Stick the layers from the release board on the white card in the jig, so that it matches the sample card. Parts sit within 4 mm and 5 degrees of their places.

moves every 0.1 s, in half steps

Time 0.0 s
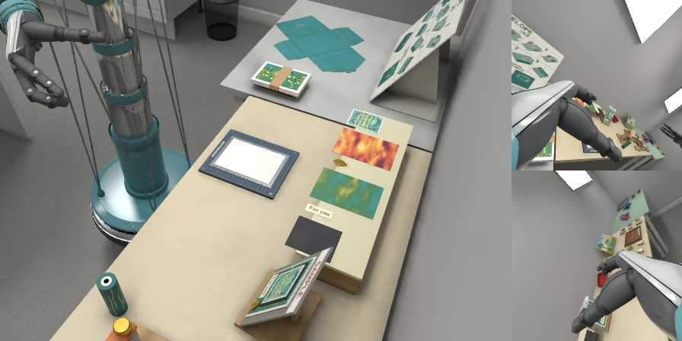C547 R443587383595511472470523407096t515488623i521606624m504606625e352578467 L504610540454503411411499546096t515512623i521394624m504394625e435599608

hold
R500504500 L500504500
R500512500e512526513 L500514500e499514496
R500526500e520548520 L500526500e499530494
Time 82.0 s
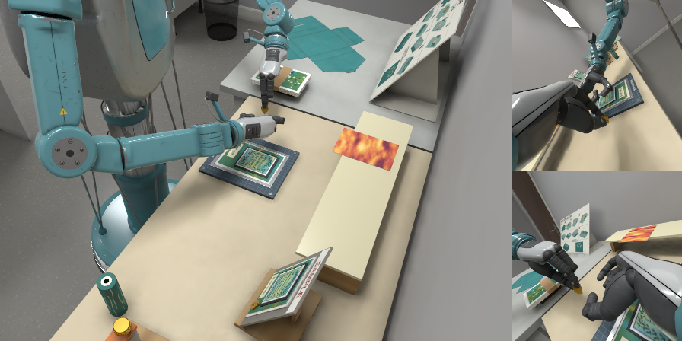C547 R513672459508549587600499492018t517524607i517570608m507544574e424633386 L516672473497594466509534594000t515459624i516445625m507456563e493611572

R484488476465496501500 L498504500515500499500
R486490479463496501500 L498508500521500498500
R486490479463496501500 L500508498527500497500
R488492481463498503500 L500510498533500497500e540452465
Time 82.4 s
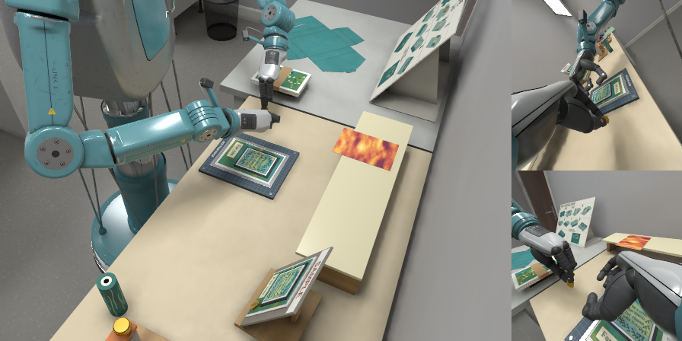C547 R510671454505570571600498495018t517524607i517570608m507544574e419633387 L516673474498598480510520597000t515459624i516445625m507456563e498606569

R486492481463498503500 L500510500535500497500e537452457
R485492483465496501500 L500512500535500497500e530460453
R485492483465494501500 L500512500535500497500
R485494483463496501500 L500512500537500497500
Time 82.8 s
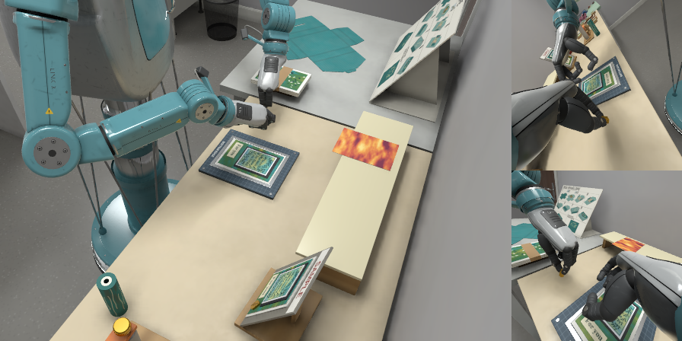C547 R507670449503586551600498498018t517524607i517570608m507544574e418633387 L516676475500600505510495599000t515459624i516445625m507456563e505598559

R487492483463496501500 L500512498538500495500
R485492485465496501500e515500497 L500514498536500495500
R485492483465496503500 L500514500535500497500
R485494483463496503500 L502514500535500497500
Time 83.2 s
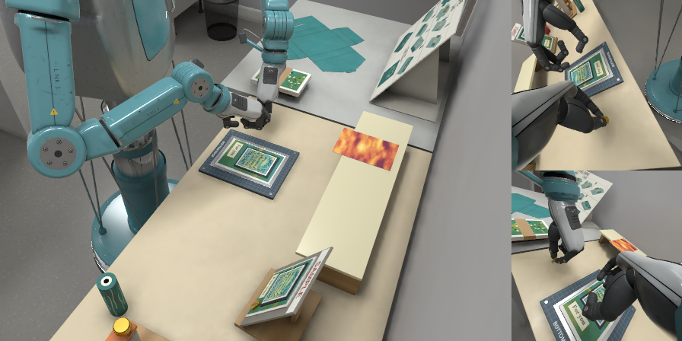C547 R503669444501596527600499501018t517524607i517570608m507544574e420633387 L517679476503595532509468594000t515459624i516445625m507456563e507594546

R487494485465496501500 L500514500531500496500
R486496487471496500500 L498514500525500497500
R490496490477498501500 L500514500517500497500
R493496493481498502500 L500516500
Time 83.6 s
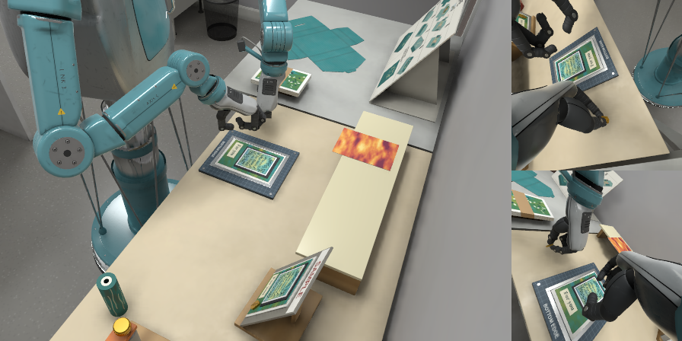C547 R501668440500600505600499503018t517524607i517570608m507544574e423634389 L517681476504587549508451587000t515459624i516445625m507456563e506595536

R497498495487498502500 L500514500
R498500498 L498508500500500500500
Lt501496499i501504499
Lt500499500i500501500
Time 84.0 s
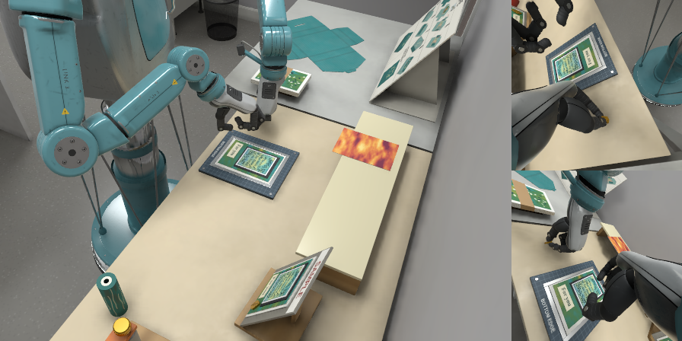C547 R500667439500600500600500504018t517524607i517570608m507544574e424635389 L517683476504587549508450586000t515459624i516445625m507456563e506596535

Lt500501500i500499500
Lt500502500i500498500
Lt500502500i500498500
Lt500503500i499497500
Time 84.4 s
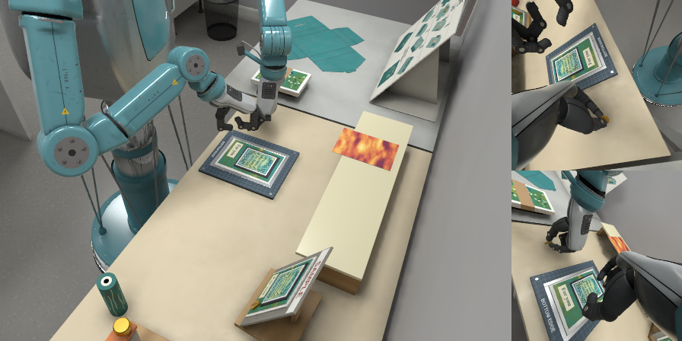C547 R500667439500600500600500504018t517524607i517570608m507544574e424635389 L517683476505587549508450586000t515461625i516443625m507456563e506596535

Lt500506500i499494500m500500503
Li499493500m500501504
Li499494500m500502506
Li499496500m500500507
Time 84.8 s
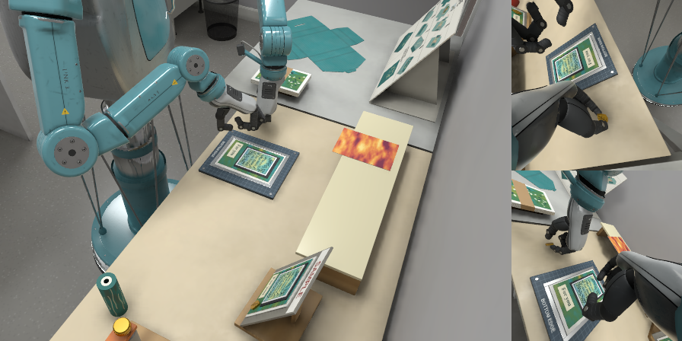C547 R500668439500600500600500504018t517524607i517570608m507544574e424635389 L517683476505587549508450586005t515467625i515436625m507457567e506596535

L501500496
L500500492
L498500487m500500502
L499500485t500501500i500501500m500500502
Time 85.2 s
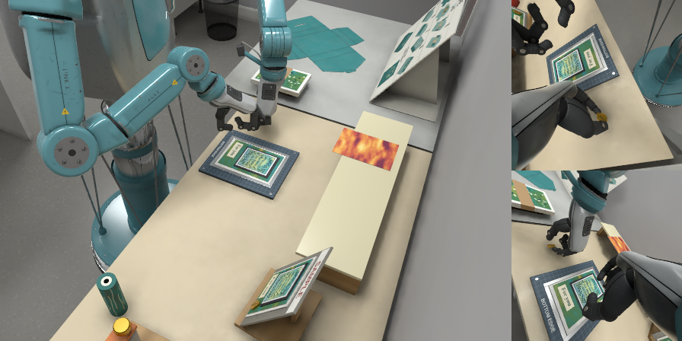C547 R500668439500600500600500504018t517524607i517570608m507544574e424635389 L517683475504587549508450586007t515467625i515434625m507457572e505596533

L499494485
L499484485i500502500
L500472492498500500500i500502500e508478502
L500462500492500500500i500502500e513472525
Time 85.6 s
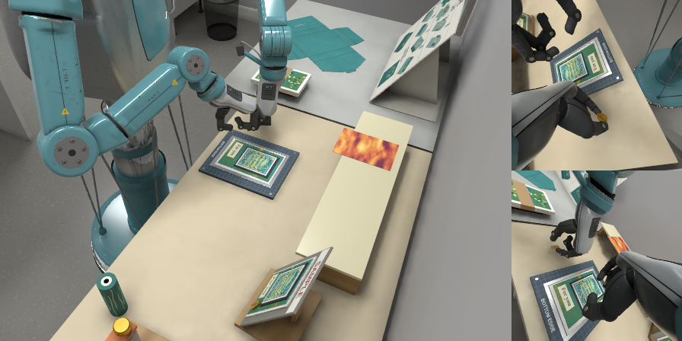C547 R500668439500600500600500504018t517524607i517570608m507544574e424635389 L516680472505587549508451587007t515468625i515435625m507457574e506594532

L502456511483500503500i500502500e516474552
L503450517475500503500e516476573
L502454519475500503500e512480572
L501466515481500502500i500501500
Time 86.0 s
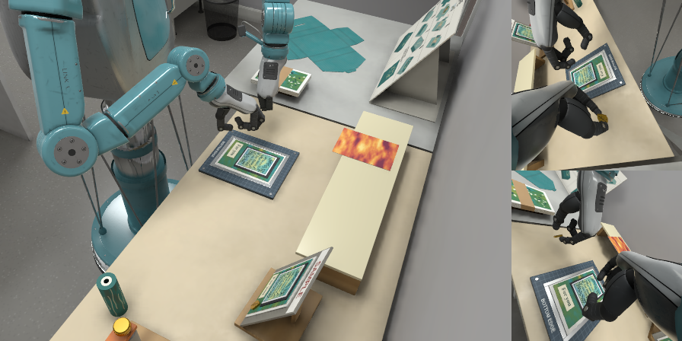C547 R500668439500600500600500504018t517524607i517570608m507544574e424634389 L517671475504594535509465593006t515468625i515437625m507457574e509589545

L501480506489500502500
L500492502
L500498500
hold
hold
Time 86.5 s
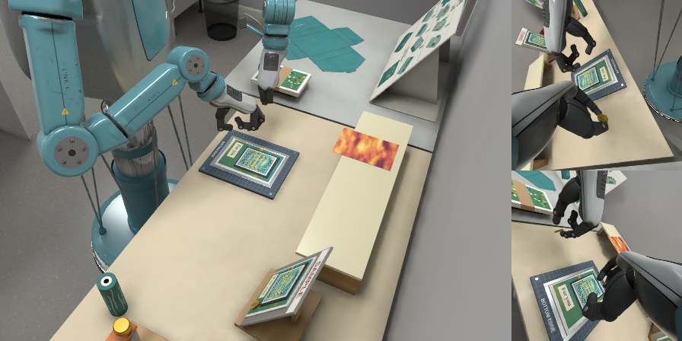C547 R500668439500600500600500504018t517524607i517570608m507544574e424635389 L517668475503595531509469595006t515468625i515438625m507457574e509588549

hold
R497500505496496497500 L500502500502490502500
R495500513493490494500 L502504498504482503500i500499500
R493500523488482489500 L503506496504472503500
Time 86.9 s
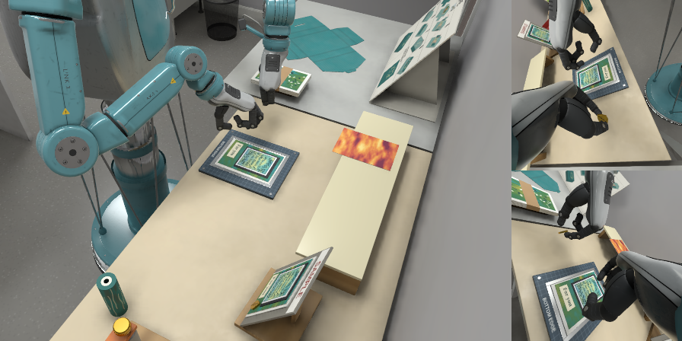C547 R500667441503600496600498509018t517524607i517570608m507544574e424635389 L517668475499595532501468595006t515468625i515437625m507457574e509588548

R492498531481474484500 L503506495505466503500
R488496538477468481500 L505508495507458506500
R487496542476464479500 L507508495507452506500
R487498542476462479500 L505508495507450506500e498500487
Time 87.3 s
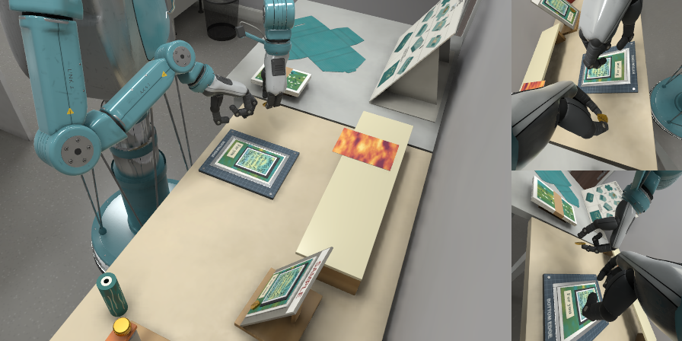C547 R498667449519596482593487534018t517524607i517570608m507544574e423635390 L517670474484593534473463589006t515468625i515437625m507457574e509590546

R485500542474462478500 L505508495507450506500e499500485
R486500540474464478500 L507510495507448506500e499504485
R490502541476464479500 L505512495507448506500i500500499
R494502540476462479500 L505510495507450506500
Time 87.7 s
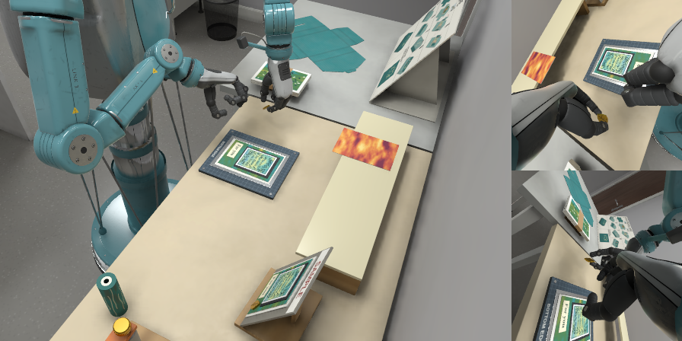C547 R496666457540587473578483560018t517524607i517570608m507544574e424636391 L518672473468590530444457571006t515468625i515437625m507457574e508590543

R497504536476462479500 L505508497507450506500
R499506535476462479500 L505508497507448506500
R503510533474462478500 L505508497509448506500i499499501
R508512530474464478500 L505510497509450506500e497504483
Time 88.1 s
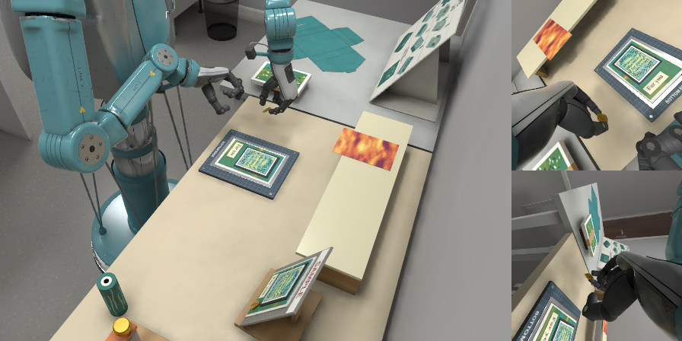C547 R498667464561574471556486582018t517524607i517570608m507544574e426635391 L518674472454587520425450543006t515468625i515436625m507457574e507593540

R513514527476464479500 L505510497507450506500e497502485
R519516526476462479500 L504508499507456506500
R523518525476462479500 L502506498505462503500
R524518521477466481500e540490492 L502506498505470503500i500501500
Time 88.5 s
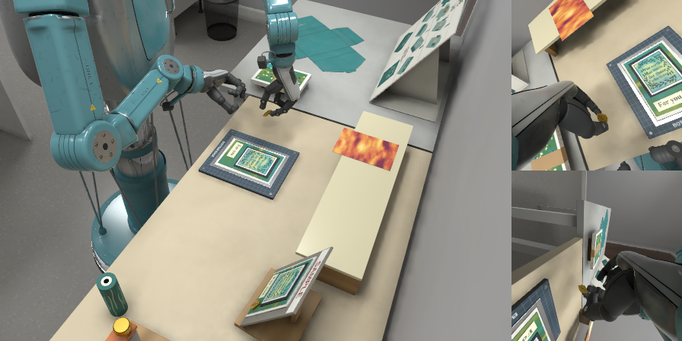C547 R502670470579558478530495595018t517524607i517570608m507544574e432634390 L519675471447584509417446516006t515468625i515436626m507457574e507594537

R523516519479470481500 L502504498504476503500
R518512514484478487500
R511508508491486492500 L500500500500496500500
R505504503496492497500
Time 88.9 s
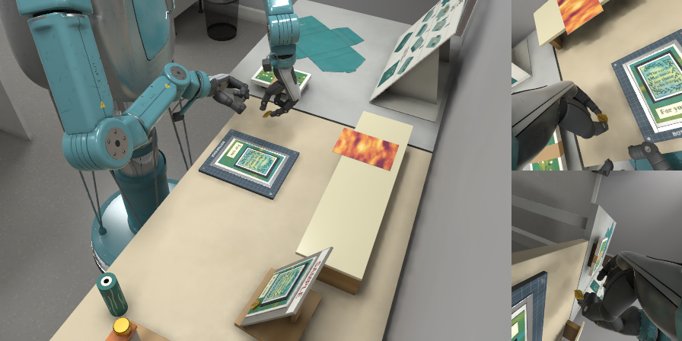C547 R506672473586548485516503599018t517524607i517570608m507544574e438633389 L519675471446584505417445508006t515468625i515437626m507457574e506594536

hold
hold
hold
Li500501499
hold
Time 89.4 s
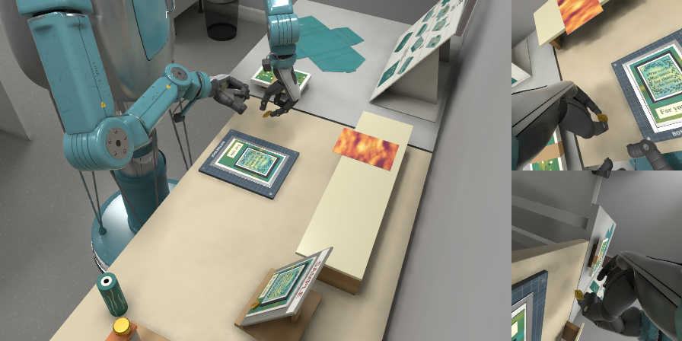C547 R506672473586548485515503599018t517524607i517570608m507544574e439633389 L519676471446584505417445508006t515468625i515437625m507457574e506594537

hold
hold
hold
Lt501500500i500499501
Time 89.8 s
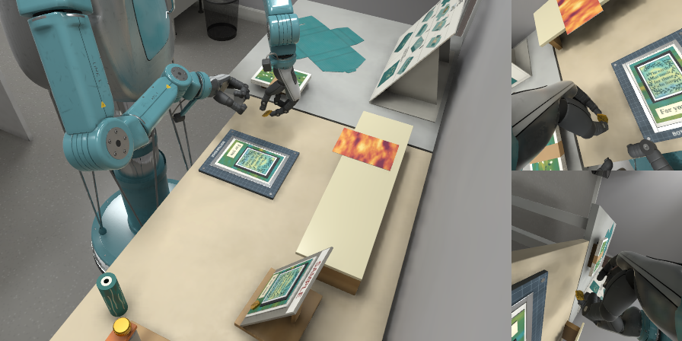C547 R506672473586549485515503599018t517524607i517570608m507544574e439633389 L519676471446584505417445508005t515468625i515438625m507457574e506594537

Lt515494499i500488502m499501504
Lt538478491i500460498m498491530
Lt548460476i502437485m496449551
Lt536448462i509438476m496404532
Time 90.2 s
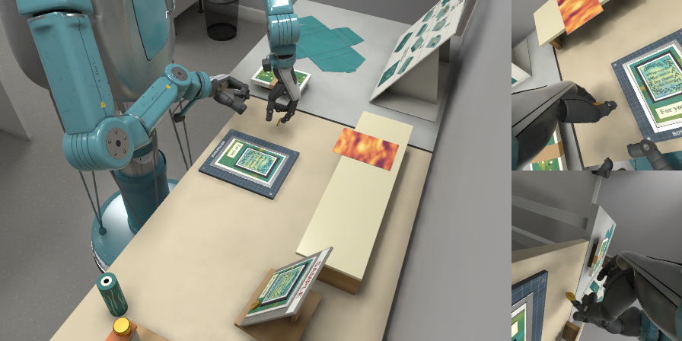C547 R506672473586549485515503599018t517524607i517570608m507544574e439633389 L519676471446584505417445508016t559442612i516388620m504433619e506594537

Lt505446456i507459476m499405502
Lt491463469i508480484m502441481
Lt491484486i502498498
Lt496500501i499507507m501499499
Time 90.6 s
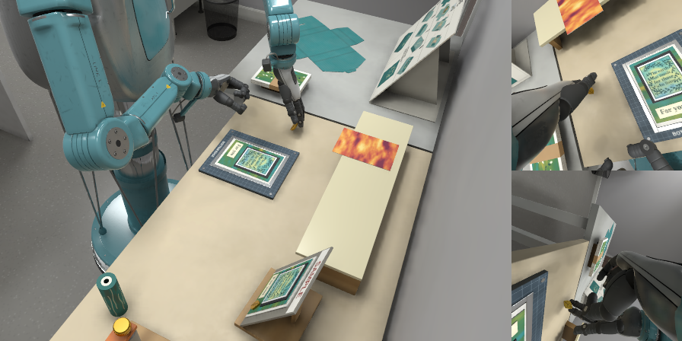C547 R506672473586549485515503599018t517524607i517570608m507544574e439633389 L519675471446584505417445508025t559398575i524361602m504353608e506594536

Lt498514510i493539524m499537517
Lt490528514i493568525m500585504
Lt477540508i496579514m502594469
Lt468544497m503563450
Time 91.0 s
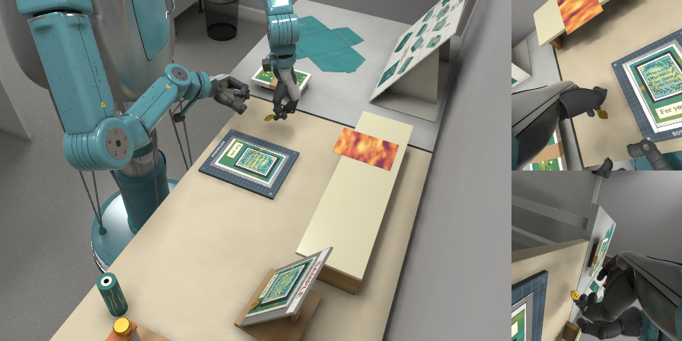C547 R506672473586549485515503599018t517524607i517570608m507544574e439633389 L519676471446584505417445508000t543429588i516434628m505447601e506594537

Li501531495m502522461
Lt486517494i501512497
Lt494506497i501506498m500501496
hold
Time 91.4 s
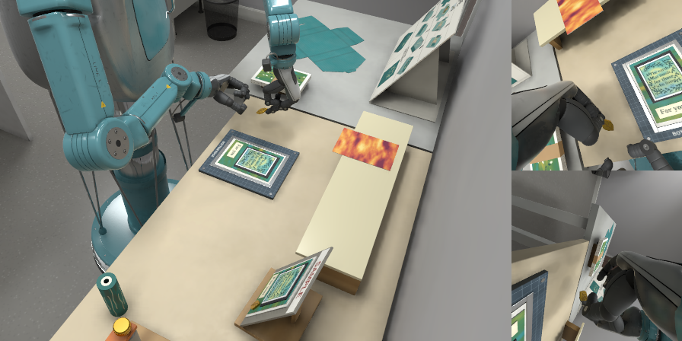C547 R506672473586549485515503599018t517524607i517570608m507544574e439633389 L519675471446584505417445508000t524454582i517452625m506456575e506594537

Lt498502499i501504498
Li500502499
Lt498501499
Li499499501
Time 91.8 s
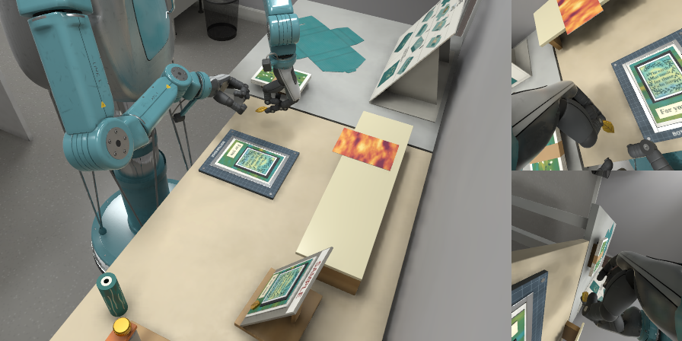C547 R506672473586549485515503599018t517524607i517570608m507544574e439633389 L519676471446584505417445508000t522456581i518455623m506456575e506594537

hold
hold
hold
hold
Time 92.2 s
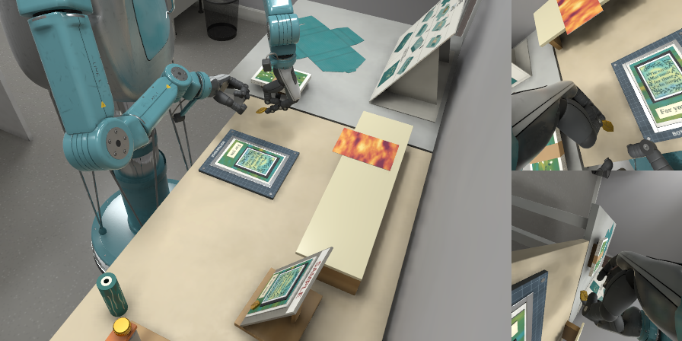C547 R506672473586549485515503599018t517524607i517570608m507544574e439633389 L519676471446584505417445508000t521456581i517454624m506456575e506594537

Li499500500
Li500499500
hold
hold
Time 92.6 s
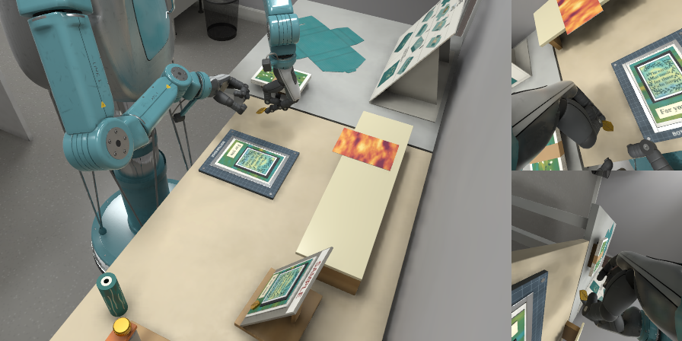C547 R506672473586549485515503599018t517524607i517570608m507544574e439633389 L519676471446584505417445508000t521456580i518455624m506456575e506594537

hold
hold
hold
hold
